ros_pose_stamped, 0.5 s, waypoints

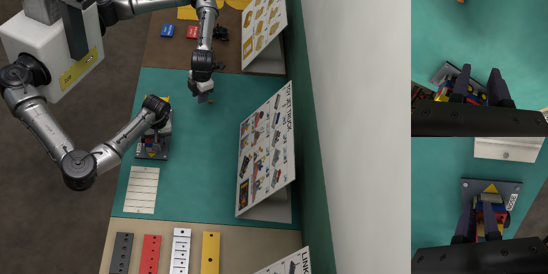R 450 -49 878, 0 0 -100, -75 -66 0, 15. L 495 179 933, 0 0 -100, 87 -50 0, 29. Base. Camera 1046 -914 2194, -27 57 -78, 88 48 5
right_pose: {position: {x: 0.4496, y: -0.0486, z: 0.8776}, orientation: {x: 0.911, y: -0.413, z: 0.000, w: 0.002}}
right_gripper: {position: 0.0152}
left_pose: {position: {x: 0.4948, y: 0.1788, z: 0.9327}, orientation: {x: 0.866, y: 0.500, z: -0.001, w: 0.001}}
left_gripper: {position: 0.0291}
base: {forward: 0.0000, left: 0.0000, turn_left: 0.000}

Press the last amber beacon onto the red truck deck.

right_pose: {position: {x: 0.4595, y: -0.0461, z: 0.9327}, orientation: {x: 0.940, y: -0.320, z: -0.038, w: -0.111}}
right_gripper: {position: 0.0268}
left_pose: {position: {x: 0.4846, y: 0.2546, z: 0.8721}, orientation: {x: 0.863, y: 0.505, z: 0.001, w: 0.001}}
base: {forward: 0.0000, left: -0.0001, turn_left: 0.000}
